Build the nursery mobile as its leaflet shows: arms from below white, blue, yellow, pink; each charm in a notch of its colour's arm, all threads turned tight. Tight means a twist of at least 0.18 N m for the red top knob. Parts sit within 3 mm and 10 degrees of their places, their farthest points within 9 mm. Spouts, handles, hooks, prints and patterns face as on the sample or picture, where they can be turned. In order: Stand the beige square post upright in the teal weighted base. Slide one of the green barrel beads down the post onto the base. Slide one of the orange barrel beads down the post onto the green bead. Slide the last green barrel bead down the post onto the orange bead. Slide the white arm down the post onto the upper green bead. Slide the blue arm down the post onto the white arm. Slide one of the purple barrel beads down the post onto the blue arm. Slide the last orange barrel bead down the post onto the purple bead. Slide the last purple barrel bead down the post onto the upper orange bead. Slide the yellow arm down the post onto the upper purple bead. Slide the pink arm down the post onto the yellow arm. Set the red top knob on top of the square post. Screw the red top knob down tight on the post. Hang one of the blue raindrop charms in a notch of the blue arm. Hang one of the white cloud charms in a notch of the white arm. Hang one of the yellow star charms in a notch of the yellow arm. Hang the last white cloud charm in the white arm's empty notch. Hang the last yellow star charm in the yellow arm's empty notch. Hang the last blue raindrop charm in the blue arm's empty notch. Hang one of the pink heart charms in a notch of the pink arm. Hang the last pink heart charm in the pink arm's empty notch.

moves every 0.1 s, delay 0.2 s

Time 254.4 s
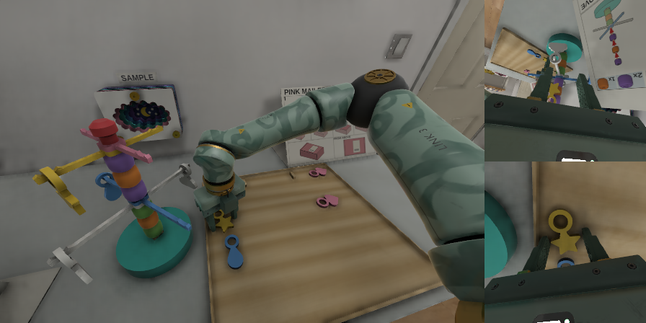C534 R485599319499600501582500558055e554521323 L410546265542578545427500568040e368544185 E473534

R500500499500500500460
R500500499500500500490
R500500500500500500490
R500500500500500500490
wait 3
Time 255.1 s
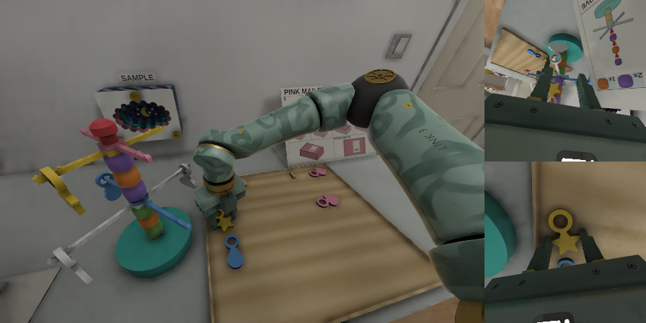C534 R484599319499600501582500558046e554521323 L410546265542578545427500568040e368544185 E473534

hold
R500488500
R500476500500499501500
R500472500500495506500
R499476500499491511500
R498481501499488514500
